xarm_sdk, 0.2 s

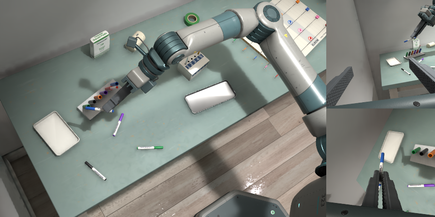R 756 -196 194, 50 48 -73, -24 -73 -64, 8. L 616 277 227, 69 -72 -9, -72 -69 -4, 128. Camera 645 231 1133, -4 -45 -89, -97 -21 15
right.set_servo_cartesian([755.9, -196.4, 194.0, -138.5, -14.3, -30.8])
right.set_gripper_position(52)
left.set_servo_cartesian([615.6, 277.3, 226.9, -157.4, -84.2, -68.8])
left.set_gripper_position(850)

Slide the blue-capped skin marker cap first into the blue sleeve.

right.set_servo_cartesian([735.1, -238.7, 206.1, -137.0, 1.3, -46.5])
right.set_gripper_position(0)
left.set_servo_cartesian([615.7, 277.6, 226.7, -157.0, -84.2, -69.2])
